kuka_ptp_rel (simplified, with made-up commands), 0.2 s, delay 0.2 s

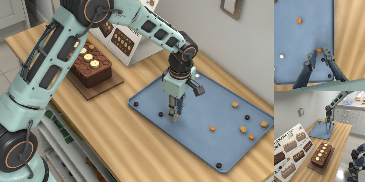R joints -11 42 -14 96 14 43 61, 558 5 52, 1 0 -100, -94 -34 -1, 24. Torso joints 402. Base. Camera -61 -625 1066, 41 56 -72, 81 -59 0

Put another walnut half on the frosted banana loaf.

PTP_REL {A1 -3.81, A2 -3.05, A3 1.22, A4 1.91, A5 -1.61, A6 0.57, A7 -0.13}
GRIP(21.5)
